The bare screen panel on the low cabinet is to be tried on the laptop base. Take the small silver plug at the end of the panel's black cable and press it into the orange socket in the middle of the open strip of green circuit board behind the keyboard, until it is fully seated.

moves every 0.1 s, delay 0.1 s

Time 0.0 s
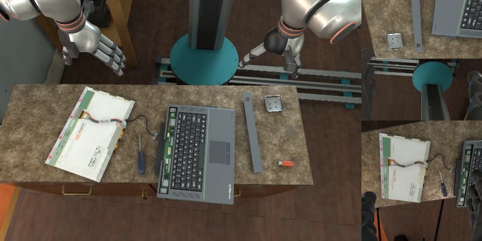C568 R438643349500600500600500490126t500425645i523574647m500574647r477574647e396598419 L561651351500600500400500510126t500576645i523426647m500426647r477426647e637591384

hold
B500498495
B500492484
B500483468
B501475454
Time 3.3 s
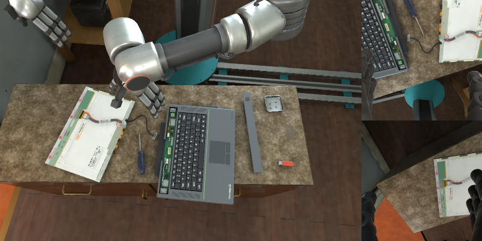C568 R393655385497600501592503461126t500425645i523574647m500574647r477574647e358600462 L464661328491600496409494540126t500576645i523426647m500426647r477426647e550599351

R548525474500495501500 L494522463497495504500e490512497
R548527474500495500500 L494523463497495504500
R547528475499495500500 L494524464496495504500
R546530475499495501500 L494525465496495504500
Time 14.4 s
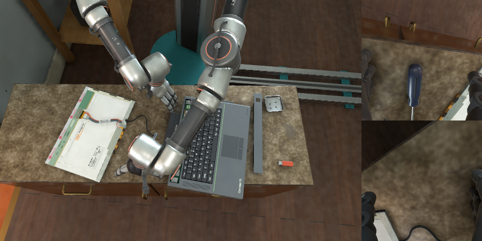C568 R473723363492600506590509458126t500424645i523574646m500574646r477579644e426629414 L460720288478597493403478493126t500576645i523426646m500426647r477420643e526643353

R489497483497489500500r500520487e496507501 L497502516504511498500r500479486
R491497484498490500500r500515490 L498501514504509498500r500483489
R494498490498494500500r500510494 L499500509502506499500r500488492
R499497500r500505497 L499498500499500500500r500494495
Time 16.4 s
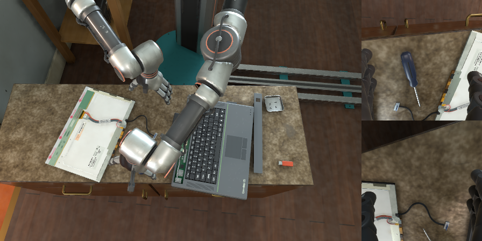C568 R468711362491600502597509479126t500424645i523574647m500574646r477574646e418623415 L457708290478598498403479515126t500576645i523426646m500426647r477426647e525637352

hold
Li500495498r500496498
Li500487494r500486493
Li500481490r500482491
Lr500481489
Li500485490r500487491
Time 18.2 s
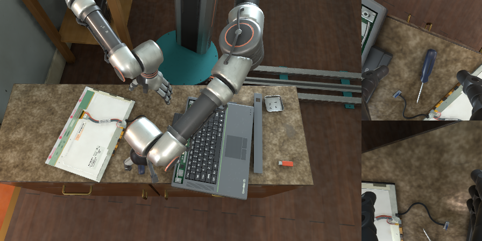C568 R468711362491600502597509479126t500424645i523574647m500574646r477574646e418623415 L470705293492599492406490468094t500559646i523400631m500447647r477397629e537627349

L534497503505472494500t500492499m500511500
L535497502505472494500t500492499m500512500
L534498503506472495500t500492500m500512500
L535499502506472496500t500491500m500512500
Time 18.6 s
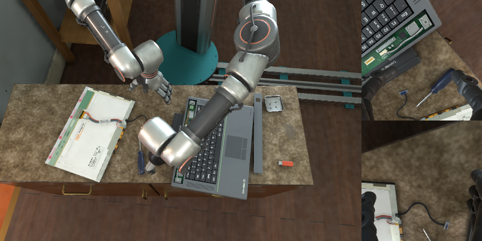C568 R468711362491600502597509479126t500424645i523574647m500574646r477574646e418623415 L486703294503600497428500431074t500552645i523400631m500460647r477397629e545624348

L535499501506473496500t500491500m500512500
L534499501507473497500t500491500m500511500
L535500500507472498500t500491500m500506500
L535500500507472499500t500488500m500504500
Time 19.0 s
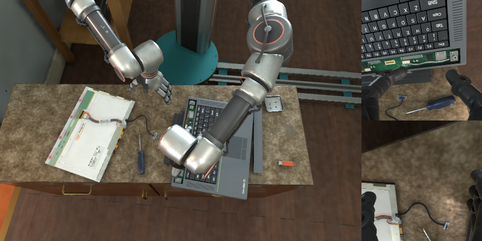C568 R468711362491600502597509479126t500424645i523574647m500574646r477574646e418623415 L503703295507599510468512406049t500542645i523400631m500475647r477397629e555624348

L535501500507472499500t500488500
L536501500507472500500t500488500
L536501500507473501500t500497499i500498498m500506498
L536501499507473502500t500488496i500501500m500521492r500504504
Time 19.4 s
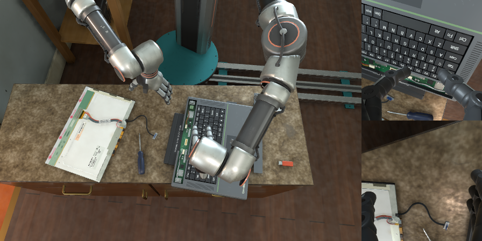C568 R468711362491600502597509479126t500424645i523574647m500574646r477574646e418623415 L519703296500597522511522403035t500530645i523400631m500477647r477397629e566627349

L536502499507472502500t500496500i500498498m500499500r500500501e525504506
L536503499506472503500t500492498i500498498m500507498r500502502
L536502499505472504500t500500502i500497498m500488504r500499499
L536503499505472504500t500500501m500493502
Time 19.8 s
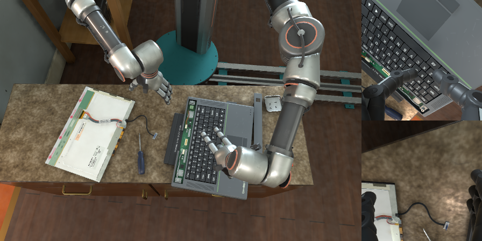C568 R468711362491600502597509479126t500424645i523574647m500574646r477574646e418623415 L532704295487595528544531416022t500524644i523402633m500485645r477399630e575628352

L536505499505473505500i500496496r500497497
L536506498505473506500
L536508499504472506500
L533510499503472506500r500497497
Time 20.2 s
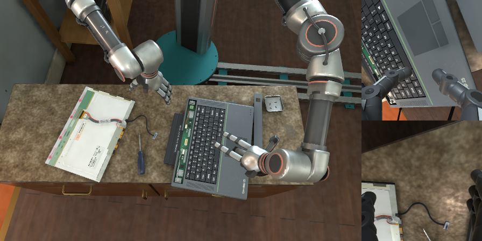C568 R468711362491600502597509479126t500424645i523574647m500574646r477574646e418623415 L550706294466591525574542448028t500524645i523398630m500478646r477400631e592633359

L528514499502474506500
L521517499501477506500
L511519500500484504500
L503519501500490502500
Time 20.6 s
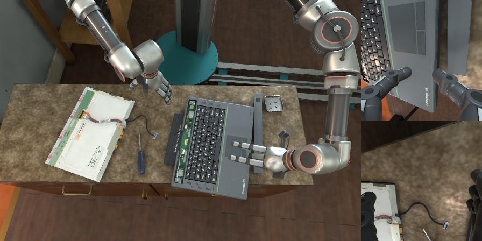C568 R468711362491600502597509479126t500424645i523574647m500574646r477574646e418623415 L560711294452587514584550477028t500524645i523398629m500478646r477400631e601635364

L498516501500495501500
L496512501
L496508501
L497505501
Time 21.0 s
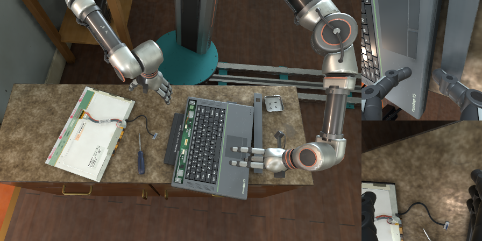C568 R468711362491600502597509479126t500424645i523574647m500574646r477574646e418623415 L560718294449586509585551485028t500524645i523398629m500478646r477400631e602638366

L497502500
L497501500
L495500501
L493500501t500501500
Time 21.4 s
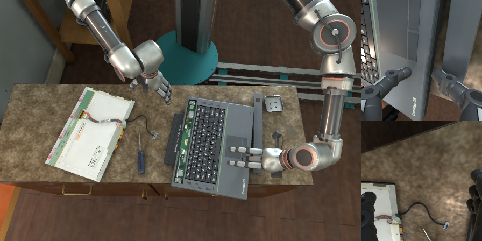C568 R468711362491600502597509479126t500424645i523574647m500574646r477574646e418623415 L559719294450586509585551485028t500523645i523398629m500478646r477400631e601639365

L492500501
L491500502
L489500502
L487500503
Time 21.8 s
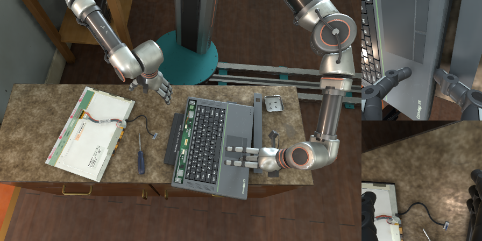C568 R468711362491600502597509479126t500424645i523574647m500574646r477574646e419623415 L556719295450586509585551485031t500527645i523398629m500478646r477400631e602638365

L487501503t500496500
L489501502t500495500
L491501502t500494500
L493501502t500494500
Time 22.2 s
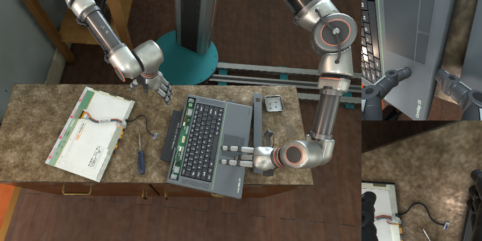C568 R468711362491600502597509479126t500424645i523574647m500574646r477574646e418623415 L551719295450586509585551485031t500527645i523398629m500478646r477400631e601638365

hold
L497500501t500495499
Lt500495499
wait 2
L496500501t500495499
L494500501e498497498
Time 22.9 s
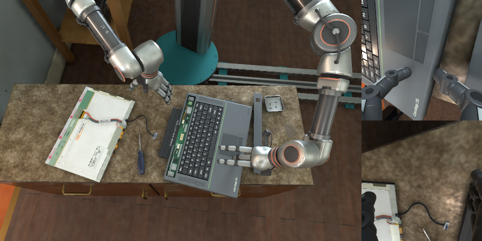C568 R468711362491600502597509479126t500424645i523574647m500574646r477574646e418623415 L551719296450586509585551485029t500525646i523398629m500478646r477400631e601638365

Lt500494498
L497501501
L502501501
L506500500
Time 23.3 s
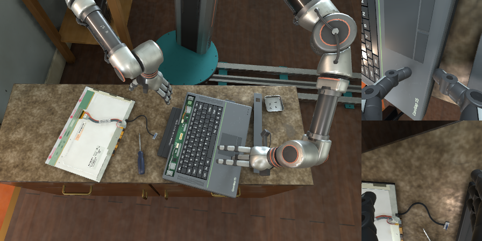C568 R468711362491600502597509479126t500424645i523574647m500574646r477574646e418623415 L550719296450586509585551485029t500524645i523398629m500478646r477400631e601637365

L509500499
L509500498t500499500
L506500499t500503501
Lt500504501
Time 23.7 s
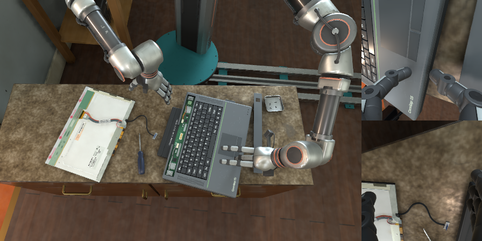C568 R468711362491600502597509479126t500424645i523574647m500574646r477574646e418623415 L553719295449586509584551485024t500520644i523398629m500478646r477400631e601638365

hold
hold
R495499499500500499500 L500496500t500496500m500505500r500498498
R489498498499500498500 L500490500499501498500
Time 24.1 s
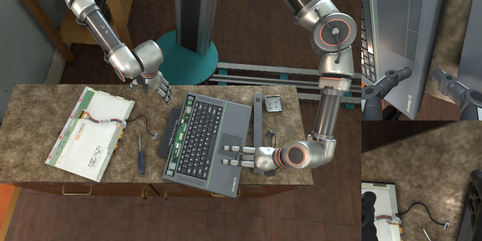C568 R468711362492600502597509479126t500424645i523574647m500574646r477574646e418623416 L553719295449586509584551485028t500523645i523398629m500478646r477400631e601637365

R479497496499501496500 L497480500499503496500
R469495493499502495500 L492473502499504494500t500496500m500505500
R462494491499502494500 L477471506499503494500m500504499
R458493491498502494500 L464472511499503494500t500488496i500503503m500519492r500499499
